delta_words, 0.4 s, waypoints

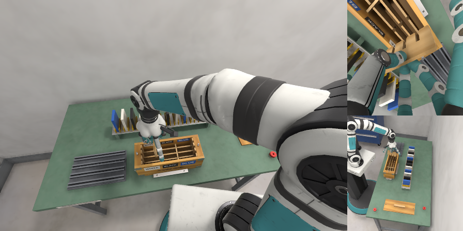R -83 569 322, -1 100 0, -99 -1 -10, 2, tips 0 -10 147, 90 -29 145, 6 7 147, -5 6 149, -100 -32 140. Base. Camera 826, 0 79 62, 100 0 0

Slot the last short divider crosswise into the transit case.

R right 14 down 50 away 5 ccw 3 tipright 1 close 2t500515490i500500500m492490493r512482487l499500500 B500500500
